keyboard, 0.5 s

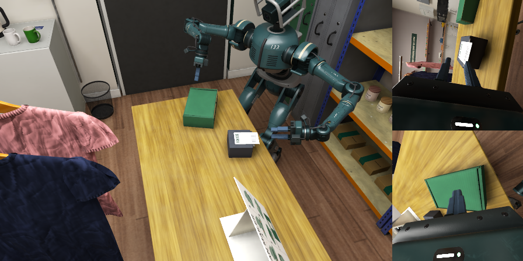R -13 917 1337, -20 90 -38, 14 41 90, 0. L 340 960 954, -96 18 20, 18 98 -4, 32. Base. Camera 1884, -1 70 71, 100 2 0

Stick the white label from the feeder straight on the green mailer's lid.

L> a43 f42 w12 i2 e1 j8
